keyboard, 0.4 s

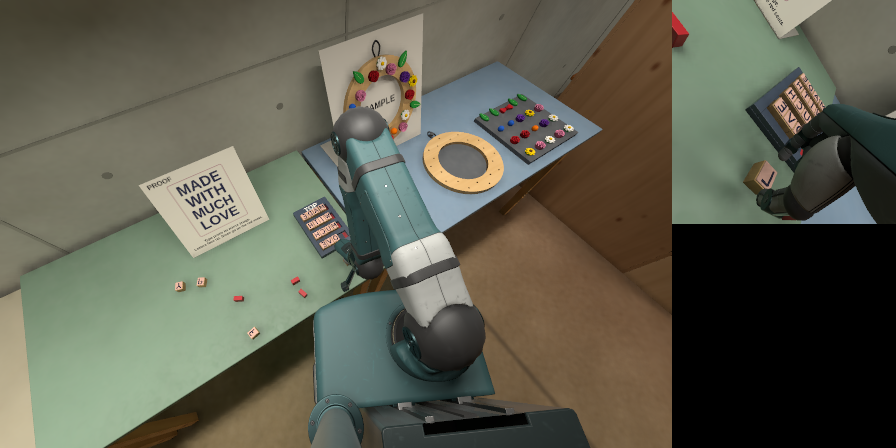R 40 900 369, 16 98 11, -59 0 81, 24, tips 15 19 124, 15 74 126, 6 43 74. Base. Camera 945, 0 87 49, 100 0 0

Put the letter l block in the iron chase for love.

> d1 f15 w1 x9 thumb 0 6 0 index 0 -8 0
